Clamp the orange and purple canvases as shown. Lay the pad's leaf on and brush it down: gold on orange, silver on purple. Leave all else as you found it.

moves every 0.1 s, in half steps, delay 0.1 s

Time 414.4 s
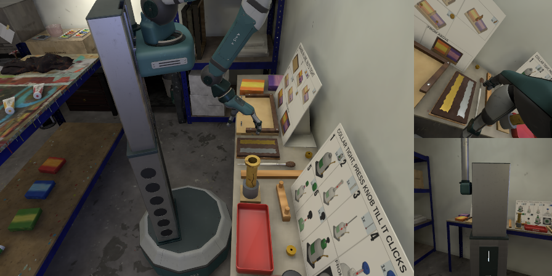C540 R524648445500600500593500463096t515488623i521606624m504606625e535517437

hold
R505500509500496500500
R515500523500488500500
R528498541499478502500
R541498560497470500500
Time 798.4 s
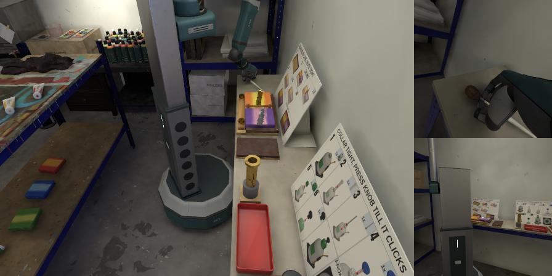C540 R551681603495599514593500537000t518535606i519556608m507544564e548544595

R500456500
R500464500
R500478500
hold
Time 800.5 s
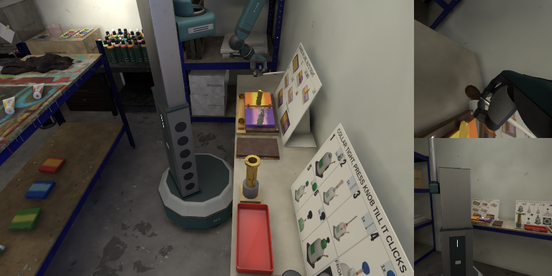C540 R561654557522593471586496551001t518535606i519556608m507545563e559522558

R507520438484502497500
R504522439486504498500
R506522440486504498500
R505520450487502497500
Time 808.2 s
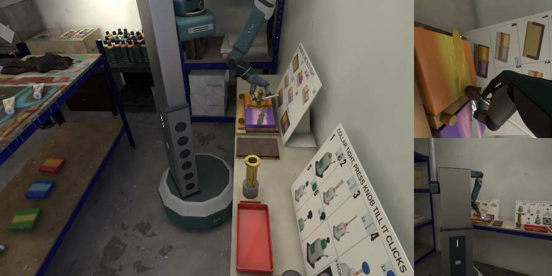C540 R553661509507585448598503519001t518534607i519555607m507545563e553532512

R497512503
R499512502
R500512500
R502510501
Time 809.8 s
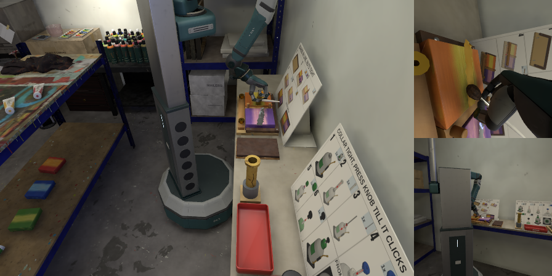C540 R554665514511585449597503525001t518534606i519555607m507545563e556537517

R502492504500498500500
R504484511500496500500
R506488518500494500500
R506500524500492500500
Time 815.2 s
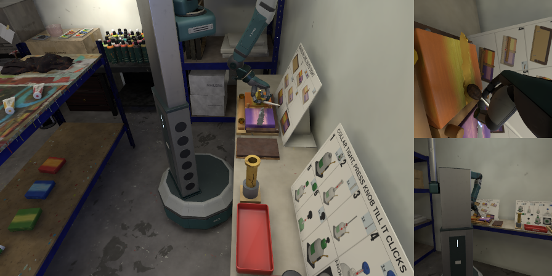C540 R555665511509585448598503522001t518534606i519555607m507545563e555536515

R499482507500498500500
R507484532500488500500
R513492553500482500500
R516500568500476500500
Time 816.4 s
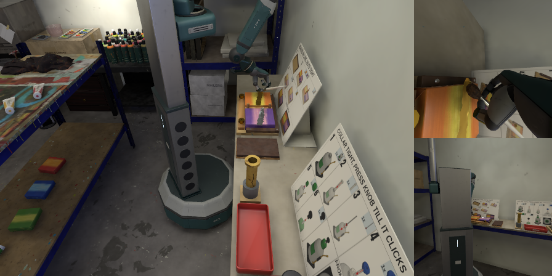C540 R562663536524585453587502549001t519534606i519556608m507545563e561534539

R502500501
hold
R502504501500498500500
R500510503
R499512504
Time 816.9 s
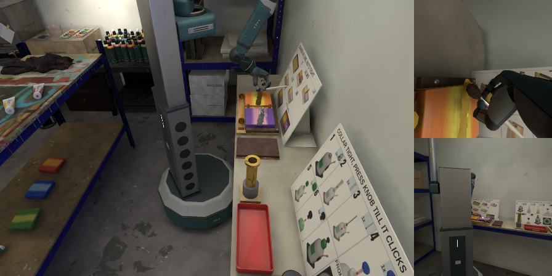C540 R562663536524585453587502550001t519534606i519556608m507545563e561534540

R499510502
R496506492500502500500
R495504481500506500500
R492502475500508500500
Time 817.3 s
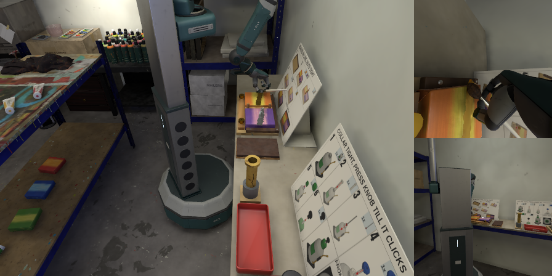C540 R562665536524585453587503550001t519534606i519556608m507545563e561537540

R492500472500510500500
R492500472500510500500
R492500472500510500500
R492500472500508500500
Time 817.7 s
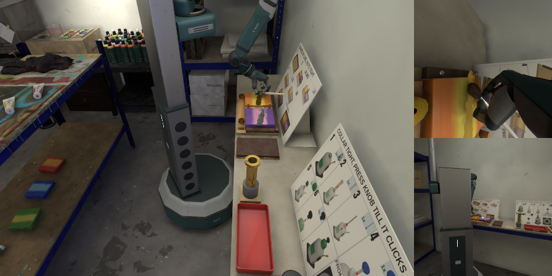C540 R560665531521585452590502544001t519535606i519556608m507545563e560537534

R492500472500508500500
R492500472500510500500
R490500471500510500500t499505498
R490500471500510500500
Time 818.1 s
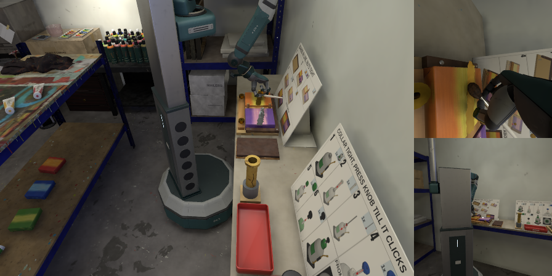C540 R558666525518585451593502538001t519535606i519556608m507545563e559537529

R490500471500510500500
R492500472500508500500
R492500472500508500500
R492500472500510500500
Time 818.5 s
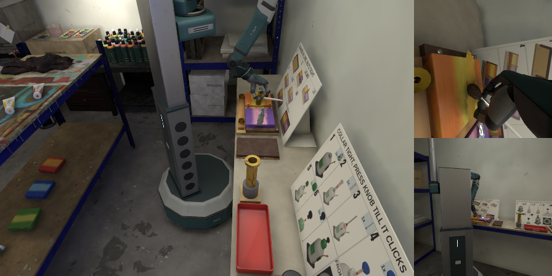C540 R556666520514585450595502531001t518535606i519556608m507545563e558538523

R490500471500510500500
R492500472500510500500
R492500472500508500500
R491500474500508500500
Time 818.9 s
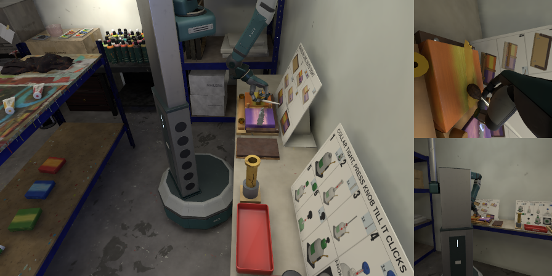C540 R554666514511585449597502525001t518535606i519556608m507545563e556537517

R492496475500508500500
R495484481500506500500
R498472483500504500500
R500468466500510500500
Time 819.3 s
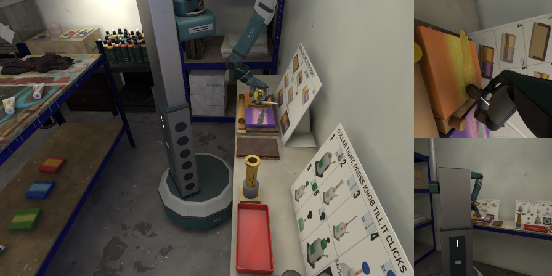C540 R553664509508585448598503519001t518535606i519556608m507545563e554536513

R502472442500516500500
R501482423500520500500
R498492415500522500500
R493504418500522500500
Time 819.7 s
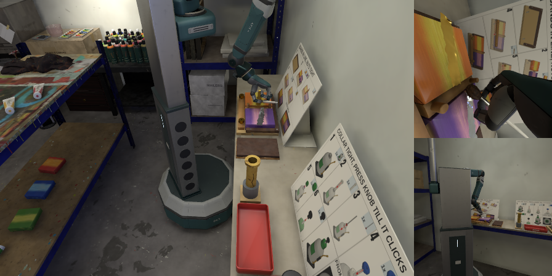C540 R553659499503585448600503509001t518535606i519556608m507545563e549528506

R490512427500520500500
R490518443500514500500
R490520458500510500500
R494514476500506500500
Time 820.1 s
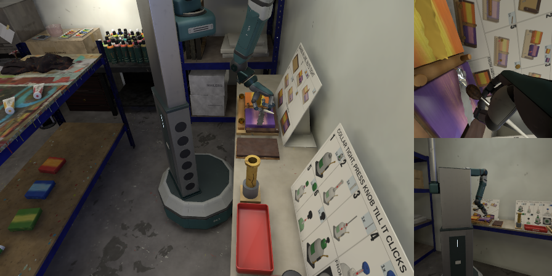C540 R552661485495585448600503495001t518535606i519556608m507545563e543528496

hold
hold
hold
R500504500
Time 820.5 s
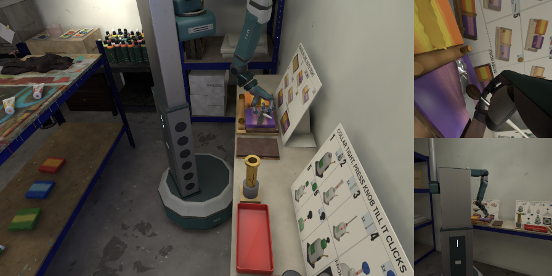C540 R551663482494585448600503493001t518535606i519556608m507545563e541529494

R500510497
R500512497
R500512497
R500508500500500500500
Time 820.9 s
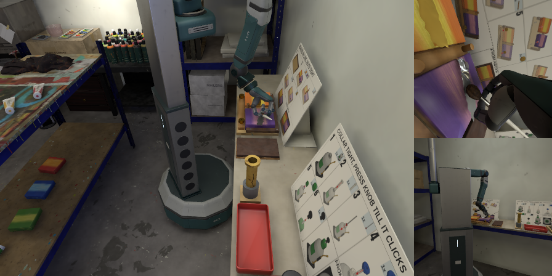C540 R551665481494585448600503492001t518535606i519556608m507545563e541531494

hold
hold
R502488507500498500500
R504478514500496500500t502505498
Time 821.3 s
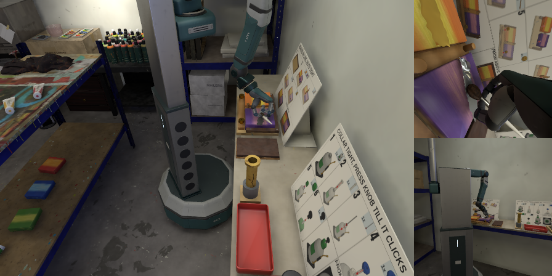C540 R551665481494585448600503493001t518535606i519556608m507545563e541532494

R506486521500494500500
R506500521500494500500
R504512514
R503516505
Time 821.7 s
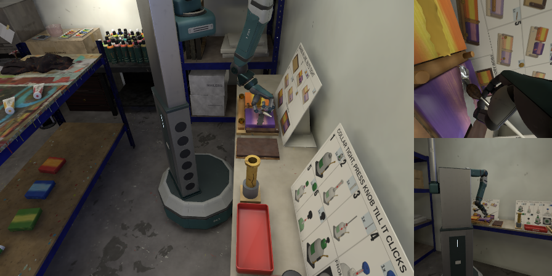C540 R552663485496585448600503496001t519535606i519556608m507545563e543530496

R502512501
hold
R500488500
R500474503
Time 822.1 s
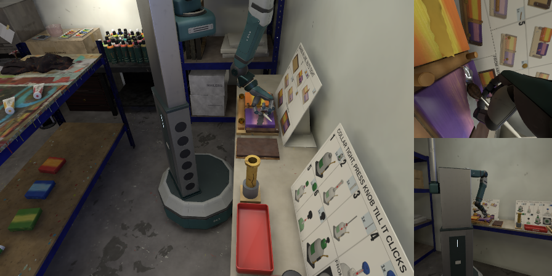C540 R552665485496585448600503497001t519535606i519556608m507545563e544532496

R504476514498496499500
R508490525500492500500
R508504522
R504514511500496500500
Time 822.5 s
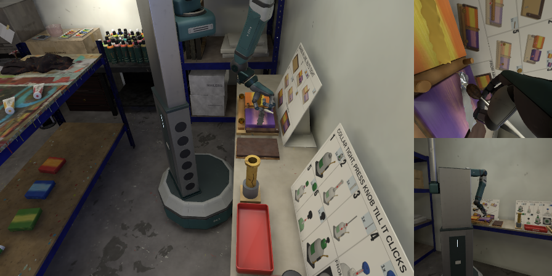C540 R553662488498585448600503500001t519535606i519556608m507545563e544529499

R500520503
R500518500
R500512500
R502502501
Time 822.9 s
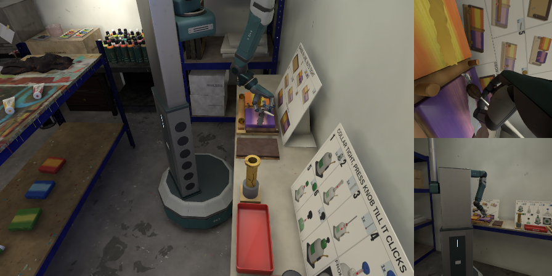C540 R553665489498585447600503501001t519535606i519556608m507545563e546532499

R500488500
R500478500
R500472500
R499474502
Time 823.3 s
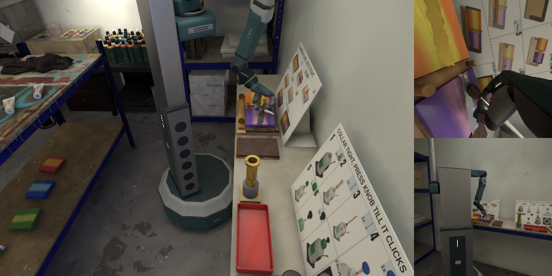C540 R554662489498585447600503501001t519535606i519556608m507545563e545530499

R500484500
hold
hold
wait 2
R504504511500496500500
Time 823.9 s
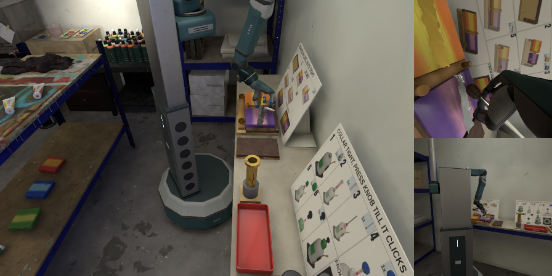C540 R554660489498585447600503501001t519535606i519556608m507545563e545527500

R509510520500494500500
R509516520500494500500t500505498i500495497
R505520512
R502522504
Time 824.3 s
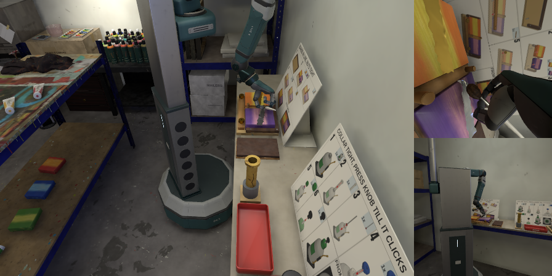C540 R555662492500585447600503504001t519534606i519556608m507545563e547529502

R500520500
R500512500
R500502503
R501484506500498500500
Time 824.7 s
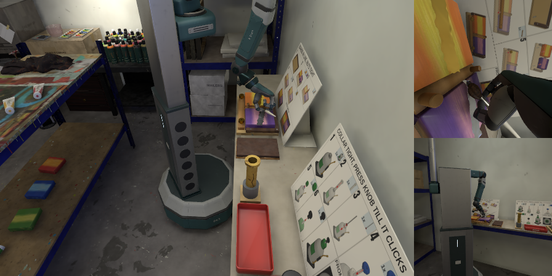C540 R555665493500585447600503504001t518534606i519556608m507545563e547533502

R504472508
R504482514500496500500
R504504517500494500500
R503518513
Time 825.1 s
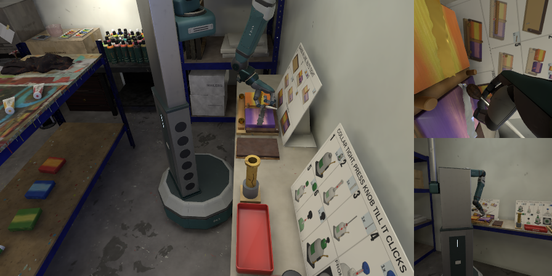C540 R556662495501585447600503507001t518534606i519556608m507545563e548529503

R503522505
R500514503
hold
R499488502
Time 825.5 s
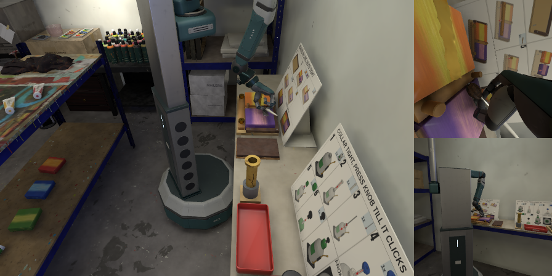C540 R556665496502585447600502508001t518534606i519555607m507545563e549533504

R498476499
R493476486500504500500
R485484477500508500500
R482494475500510500500
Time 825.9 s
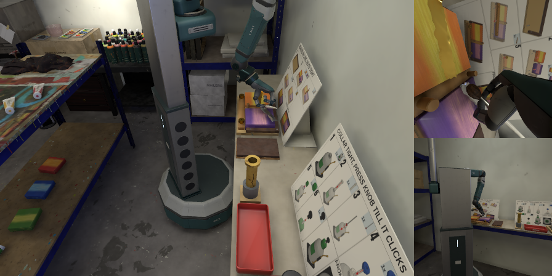C540 R555662495501585447600503506001t518534606i519555607m507545563e548530504

R484498476500508500500
R490500484
hold
R498500499500500500500
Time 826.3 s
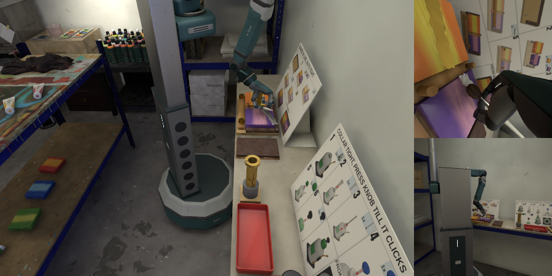C540 R552661491498585447600503502001t518534606i519555607m507545563e546529500

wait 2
R500500500
R501500498503502500500
R503500497507506501500
R504498493513512503500
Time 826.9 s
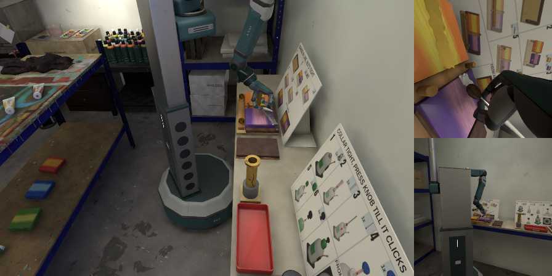C540 R552661491498586448600503500001t518534606i519555607m507545563e545529500

R506496489520518504500
R507496488525522505500
R507496488526524506500
R509496486526526506500
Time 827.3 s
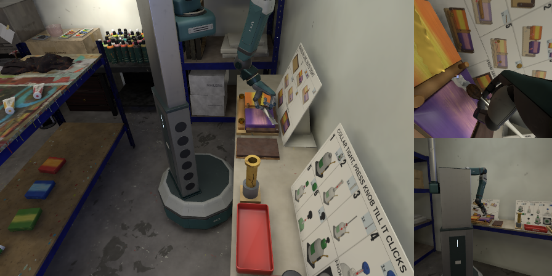C540 R553661489489592462599507488001t518534606i519555607m507545563e544523499

R509496486526526506500
R507498488525526508500
R509500486525528508500
R507504488525528508500
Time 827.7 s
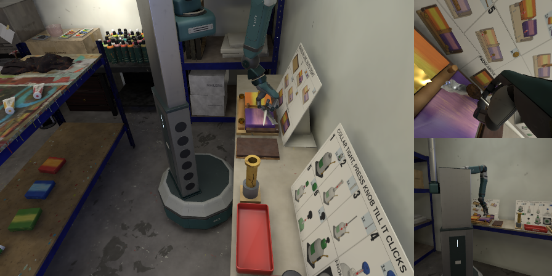C540 R555661487479596482595515471001t518534606i519555607m507545563e541517498

R509508489524528509500
R509512492524528509500
R509514492522528511500
R508514494521528509500
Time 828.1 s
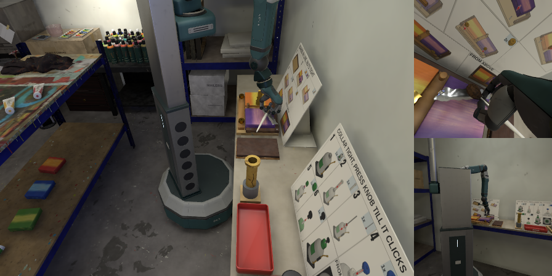C540 R556663486472596504586527456001t518534606i519555607m507545563e540516497

R508514494519528511500
R507512495516524508500
R507510495512520507500
R504510498508512506500
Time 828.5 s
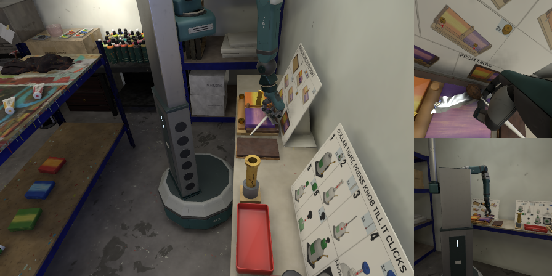C540 R558665486468592522574539445001t518534606i519555607m507545563e540518496

R501514498505506504500
R501516498
R500516500
R500512500
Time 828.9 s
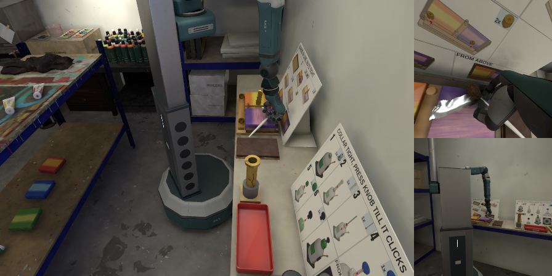C540 R558668485467591526571542443001t518534606i519555607m507545563e540521495

hold
R496510502502502501500
R490510502502504501500t500507496i501496499
R486510504502506501500
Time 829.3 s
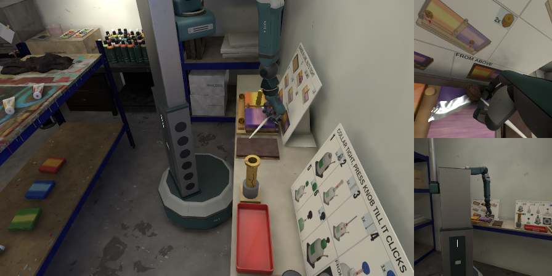C540 R558668485468591526571541442001t518533607i519554606m507545563e540522495

R482510503503506503500
R479510506503506503500
R478510508503506503500
R479510506503506503500
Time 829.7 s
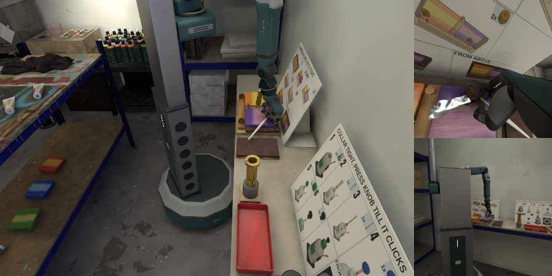C540 R556668485470592527569540440001t518534607i520554606m507545563e540521495

R481510505505506504500
R481510505505506504500
hold
hold
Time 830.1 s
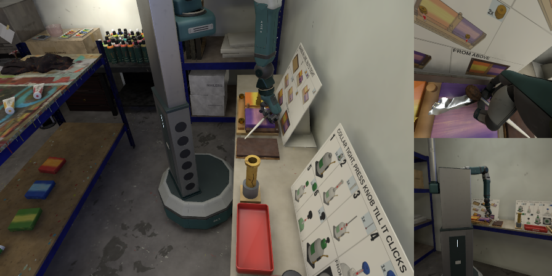C540 R554668486471591529566541437001t518534607i520554606m507545563e539521494

hold
hold
R492508504
R489506504
R485506503503504503500
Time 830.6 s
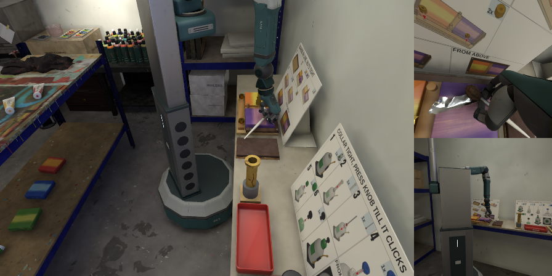C540 R554668486471591529566541437001t518534606i520554606m507545563e539521494

R482506503502506501500
R482506503502506501500
R482506503503506503500
R485506503503506503500
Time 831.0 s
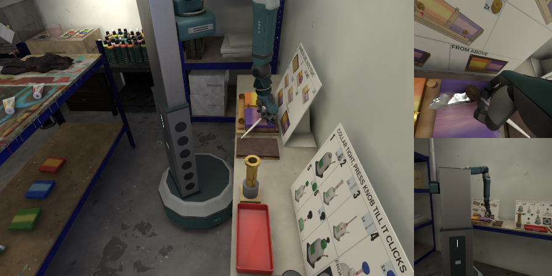C540 R552668486472591530564541435001t518534606i520555607m507545563e538521493

R485506503502506501500
R487506503
hold
hold
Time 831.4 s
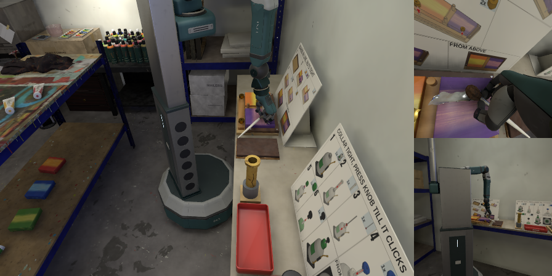C540 R550668486474591532562541433001t518534606i520555607m507545563e537521492

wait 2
R493504502
R492504501
R489504501502502501500
R486504501502504501500
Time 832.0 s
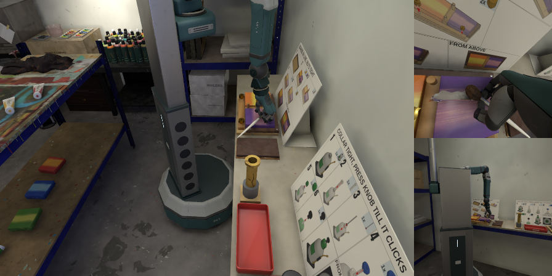C540 R549668486473591532562541433001t518534606i520555607m507545563e537520492

R483504502502504501500
R483504502502504501500
R483504502502504501500
R482504500502504501500
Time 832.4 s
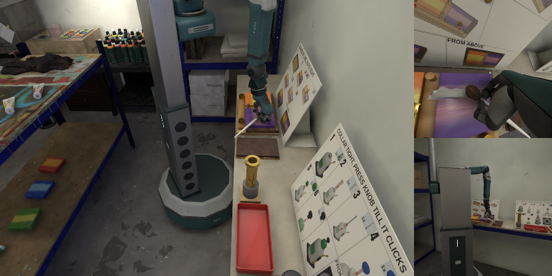C540 R547668486474591533560542431001t518534606i520555607m507545563e536520491

R482504500502504501500
R484504500502504501500
R489504501
hold
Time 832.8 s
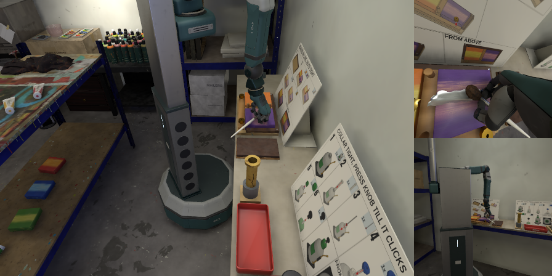C540 R544668486475591534558542430001t518534606i520555607m507545563e535520490

R496494502
R496486502
R498480499498498499500
R500478497497494497500
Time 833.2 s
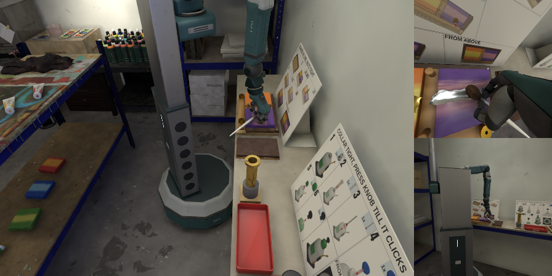C540 R543666486475591534558542430000t518535606i519555608m507545563e534519490

R500480497494488498500
R504484495490484497500
R504486493485478493500
R504484493482474493500
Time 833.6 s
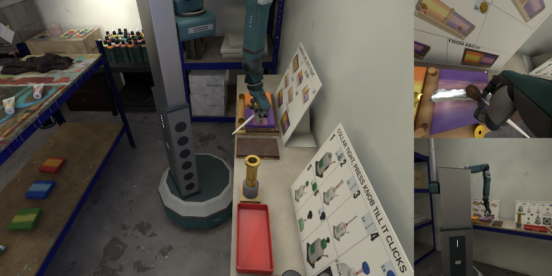C540 R544662485475593526565537433000t518535606i519555608m507545563e533515490

R502484494482474493500
R502486494484478494500
R501490496487484497500
R503492497491488498500
